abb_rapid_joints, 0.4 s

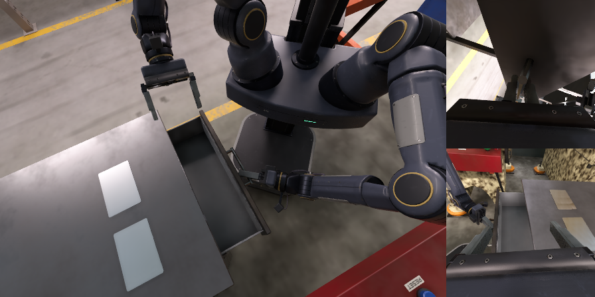R joints 33 3 -31 138 65 58 15, 315 -303 306, 69 50 -52, 66 -73 17, 110. L joints 9 92 3 97 89 54 91, 357 -103 44, 2 -98 -21, 20 -20 96, 12. Torso joints 513. Camera 571 -55 761, -37 -19 -91, -31 95 -7
T_ROB_R: MoveAbsJ [32.5,3.4,-30.7,137.9,64.7,57.9,14.7], vmax, fine, tool0;
T_ROB_R: g_MoveTo 110.0;
T_ROB_L: MoveAbsJ [8.6,91.8,3.5,96.7,88.7,53.6,90.8], vmax, fine, tool0;
T_ROB_L: g_MoveTo 11.8;
Set_torso [512.8];

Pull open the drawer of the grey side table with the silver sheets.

T_ROB_R: MoveAbsJ [23.2,11.0,-23.9,134.7,60.3,43.8,21.7], vmax, fine, tool0;
T_ROB_L: MoveAbsJ [16.7,90.3,-2.8,106.7,84.6,57.1,81.2], vmax, fine, tool0;
T_ROB_L: g_MoveTo 0.1;
